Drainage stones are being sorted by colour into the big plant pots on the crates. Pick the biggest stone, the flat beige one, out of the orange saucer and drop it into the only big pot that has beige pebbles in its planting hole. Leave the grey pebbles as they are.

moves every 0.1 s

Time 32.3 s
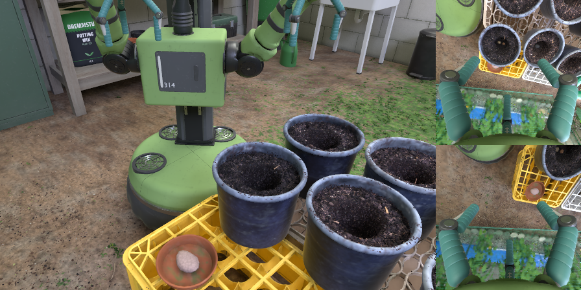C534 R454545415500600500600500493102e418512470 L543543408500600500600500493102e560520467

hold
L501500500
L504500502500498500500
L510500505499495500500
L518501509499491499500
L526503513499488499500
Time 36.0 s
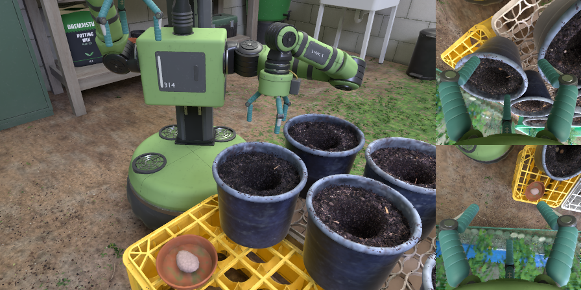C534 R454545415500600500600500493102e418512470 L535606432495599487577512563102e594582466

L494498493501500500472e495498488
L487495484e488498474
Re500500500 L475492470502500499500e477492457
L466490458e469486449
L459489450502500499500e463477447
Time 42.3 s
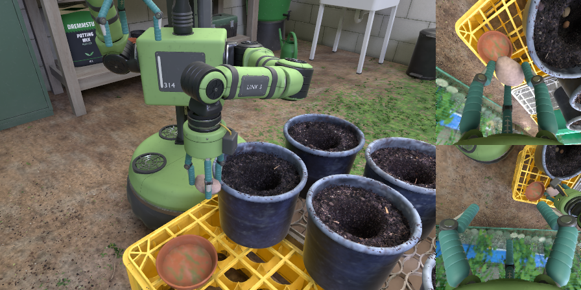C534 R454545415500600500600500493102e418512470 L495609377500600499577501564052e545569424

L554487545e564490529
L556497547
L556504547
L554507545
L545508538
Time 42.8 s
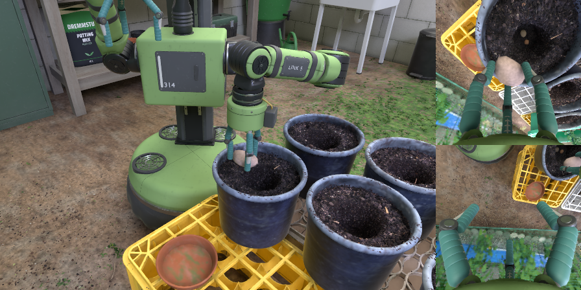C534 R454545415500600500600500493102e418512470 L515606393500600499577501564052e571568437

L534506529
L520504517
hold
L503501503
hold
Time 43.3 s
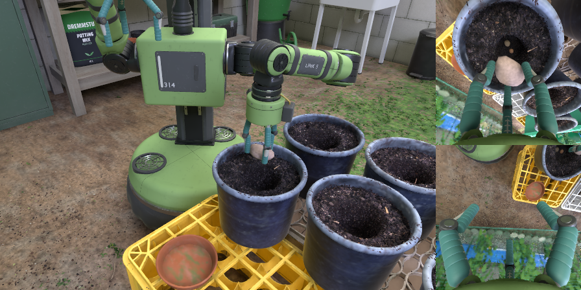C534 R454545415500600500600500493102e418512470 L526608403500600500577500564052e579570444

hold
hold
L501507500
L501517501
L502535501
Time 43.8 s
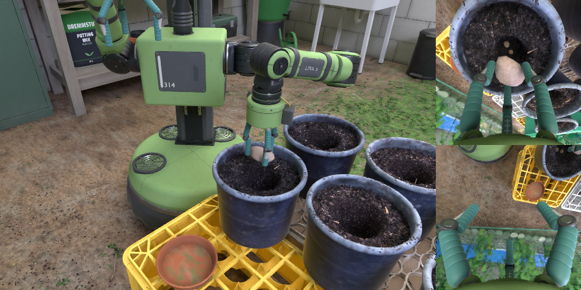C534 R454545415500600500600500493102e418512470 L526610403500600500577500564052e579571444

L501548502
L501556502
L501555501e505519504
L500545501e503514503
L500534500
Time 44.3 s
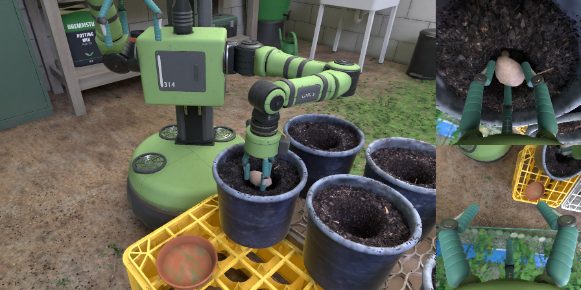C534 R454545415500600500600500493102e418512470 L526631403500600500577500564052e582578446

L500524500
L500518500500500500510
L500511500500500500506
L500506500
hold
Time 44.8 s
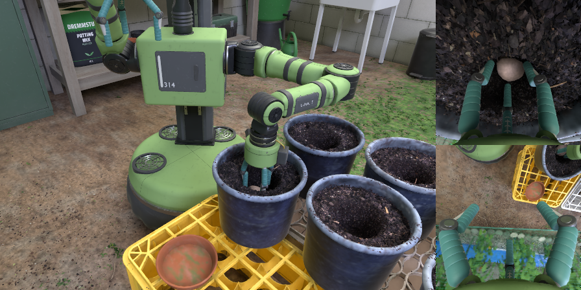C534 R454545415500600500600500493102e418512470 L526637403500600500577500564059e582581446

hold
hold
hold
L500492500
L500482500
L500465500
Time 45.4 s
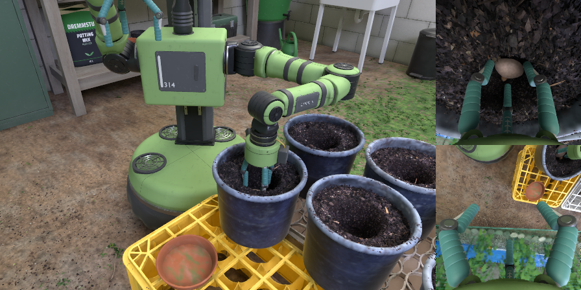C534 R454545415500600500600500493102e418512470 L526635403500600500577500564059e582580446

L500451500
L500440500
L500434500500500500540
L500433500500500500540e492473495
L500436500500500500540e491469496
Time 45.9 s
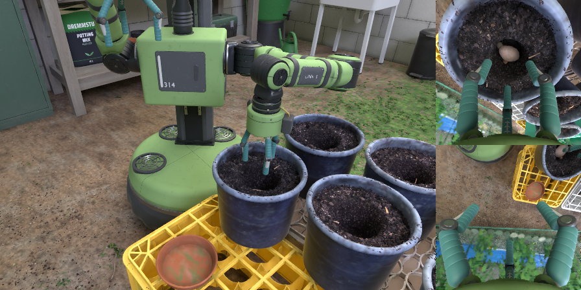C534 R454545415500600500600500493102e418512470 L527613403500600500577500564077e580573445

L499448500e492468499
L500462501e494470502
L500478500
hold
L500497500
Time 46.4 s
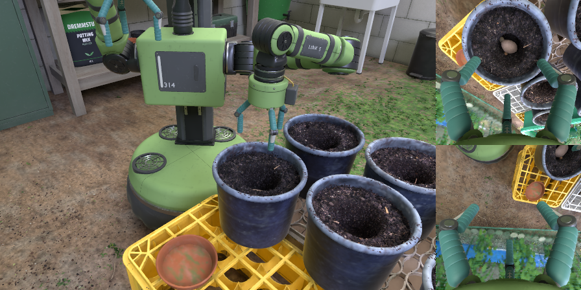C534 R454545415500600500600500493102e418512470 L526597403500600500577500564100e578562445

hold
hold
hold
hold
hold
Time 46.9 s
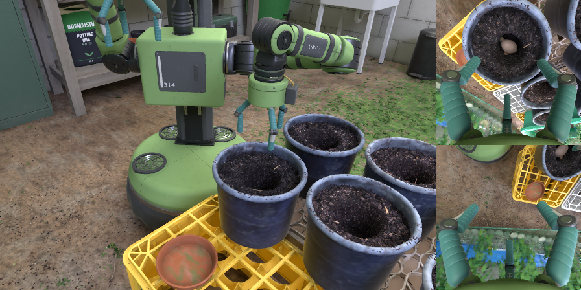C534 R454545415500600500600500493102e418512470 L526597404500600500577500564100e578562445

hold
hold
hold
hold
hold
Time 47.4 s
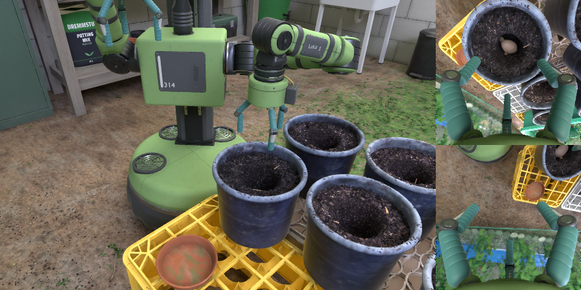C534 R454545415500600500600500493102e418512470 L526597404500600500577500564100e578562445

done
